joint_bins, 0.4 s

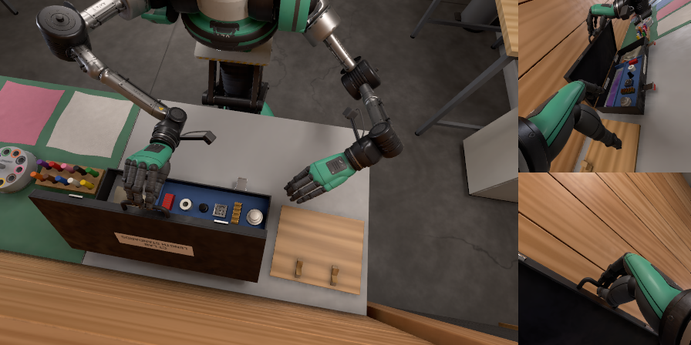R joints 110 30 -113 100 -15 -77 114, 682 -62 1127, 94 -4 -34, 34 -1 94, 4, tips 15 34 124, 20 53 125, 4 53 126, -12 52 121, -27 49 109. L joints 47 49 -10 88 94 -84 -45, 554 293 1015, 16 -24 -96, -48 83 -29, 96, tips 15 12 123, 21 -106 124, 4 -106 125, -13 -107 121, -28 -105 102. Torso joints 233. Base. Camera 789 183 1687, -35 -3 -94, -12 99 1

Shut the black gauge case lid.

124 133 127 146 123 114 126 0 128 128 128 128 128 128 128 128 128 128 128 128 128 128 128 128 128 128 128 128 128 128 254 128 128 128 128 128 128 128 128 128 128 128 128 128 128 128 128 128 128 128
